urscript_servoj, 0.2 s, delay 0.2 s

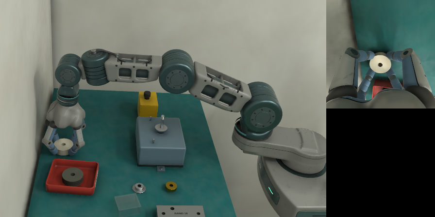R joints 13 -7 63 40 0 73 -141, 775 -97 23, 7 -1 -100, -71 70 -6, 50, tips 0 -35 156, 34 0 157, 0 34 157, -35 0 157. Torso joints 561. Base. Camera 681 956 870, -15 -82 -55, -99 11 11
servoj([0.2304, -0.1233, 1.0941, 0.6960, -0.0023, 1.2764, -2.4676])
rq_move(176)
set_thumb([0.000, -0.035, 0.156])
set_index([0.034, 0.000, 0.157])
set_middle([0.000, 0.034, 0.157])
set_ring([-0.035, 0.000, 0.157])
set_torso([0.561])
set_base([0.000, 0.000, 0.0000])

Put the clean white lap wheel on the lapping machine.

servoj([0.2277, -0.1264, 0.9817, 0.6935, 0.0261, 1.3567, -2.4886])
rq_move(199)
set_thumb([0.000, -0.017, 0.149])
set_index([0.003, 0.000, 0.143])
set_middle([0.000, 0.003, 0.143])
set_ring([-0.004, 0.000, 0.143])
set_base([0.000, 0.000, 0.0003])
